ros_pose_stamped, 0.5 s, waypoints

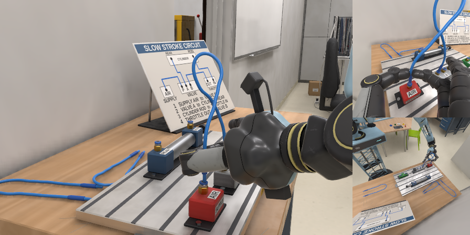R 639 531 124, 68 -66 -31, -69 -72 3, 1, tips 0 -14 157, 30 95 177, 0 10 160, -30 103 173. Base. Camera 604 1073 319, 13 -96 -24, -99 -14 0
pose: {position: {x: 0.6385, y: 0.5305, z: 0.1237}, orientation: {x: 0.754, y: -0.295, z: 0.540, w: 0.228}}
gripper: {position: 0.0007}
thumb: {thumb_x: 0.0000, thumb_y: -0.0141, thumb_z: 0.1574}
index: {index_x: 0.0303, index_y: 0.0947, index_z: 0.1765}
middle: {middle_x: 0.0000, middle_y: 0.0099, middle_z: 0.1597}
ring: {ring_x: -0.0303, ring_y: 0.1031, ring_z: 0.1734}
base: {forward: 0.0000, left: 0.0000, turn_left: 0.000}

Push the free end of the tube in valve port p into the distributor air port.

pose: {position: {x: 0.6381, y: 0.5304, z: 0.1121}, orientation: {x: 0.756, y: -0.290, z: 0.538, w: 0.234}}
gripper: {position: 0.0000}
thumb: {thumb_x: 0.0000, thumb_y: 0.0005, thumb_z: 0.1486}
index: {index_x: 0.0303, index_y: 0.0947, index_z: 0.1766}
middle: {middle_x: 0.0000, middle_y: -0.0133, middle_z: 0.1446}
ring: {ring_x: -0.0303, ring_y: 0.1080, ring_z: 0.1700}
